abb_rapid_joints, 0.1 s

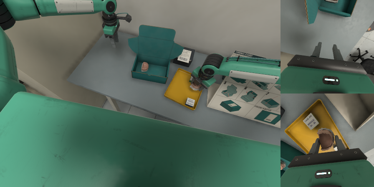R joints 86 45 -114 109 69 -69 112, 540 -241 78, 10 -10 -99, -67 -74 0, 52. L joints 97 43 -110 89 96 -75 -46, 651 277 201, 0 0 -100, -100 -1 0, 40. Torso joints 713. Base. Camera 119 13 683, 44 10 -89, 21 -98 0
T_ROB_R: MoveAbsJ [85.6,45.4,-113.6,108.9,68.9,-68.8,112.3], vmax, fine, tool0;
T_ROB_R: g_MoveTo 51.5;
T_ROB_L: MoveAbsJ [97.3,43.4,-110.0,88.7,95.6,-74.9,-45.6], vmax, fine, tool0;
T_ROB_L: g_MoveTo 39.6;
Set_torso [713.1];
Set_base [0.0,0.0,0.0];

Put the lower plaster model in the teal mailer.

T_ROB_R: MoveAbsJ [91.0,43.7,-111.6,110.4,74.8,-72.6,108.6], vmax, fine, tool0;
T_ROB_R: g_MoveTo 47.8;
T_ROB_L: MoveAbsJ [96.4,43.6,-108.7,88.6,95.0,-75.6,-45.6], vmax, fine, tool0;
Set_base [0.0,-0.1,0.0];
